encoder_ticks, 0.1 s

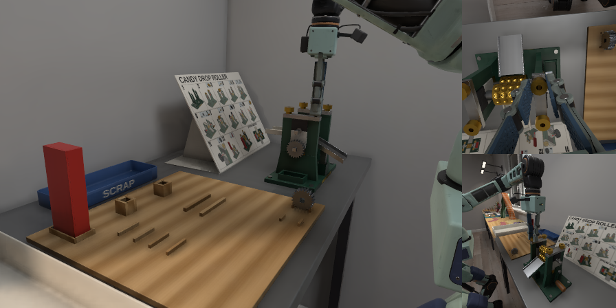R joints -20 63 -100 109 61 89 79, 365 -273 206, 0 0 -100, -18 98 0, 24. Torso joints 327. Base. Camera 150 548 312, 47 -84 -28, -87 -49 3
1816,2761,914,3287,2746,3065,2947,24,327,0,0,2048

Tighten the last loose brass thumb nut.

1824,2800,887,3284,2775,3102,3173,13,326,0,0,2048
